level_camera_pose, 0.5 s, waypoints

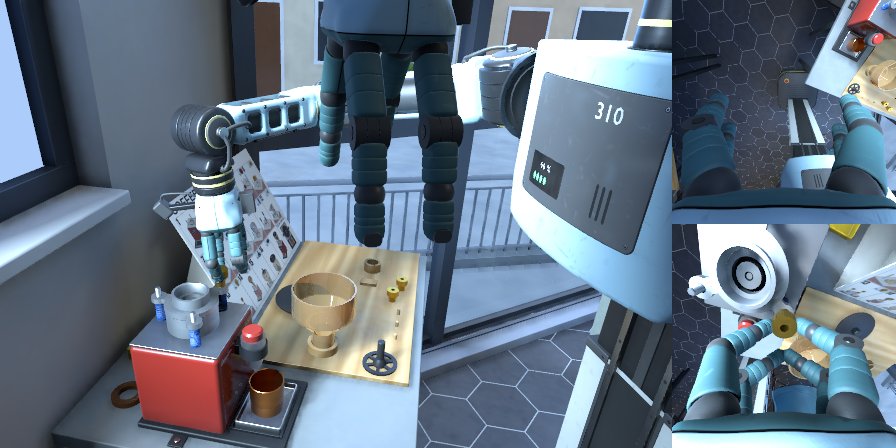R -154 380 653, 10 99 2, -13 0 99, 18, tips 18 -16 130, 19 17 131, -19 5 126, -19 -5 126. L 28 99 291, 0 100 0, -17 0 99, 112, tips 19 66 131, 19 -66 131, -19 -66 131, -19 66 131. Base. Camera 605, 1 42 91, 100 -3 0
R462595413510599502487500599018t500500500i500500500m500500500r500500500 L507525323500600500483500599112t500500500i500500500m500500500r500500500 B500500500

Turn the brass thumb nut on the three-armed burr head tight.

R459595409504599491593500537002t501522489i500466480m500480487r500519488
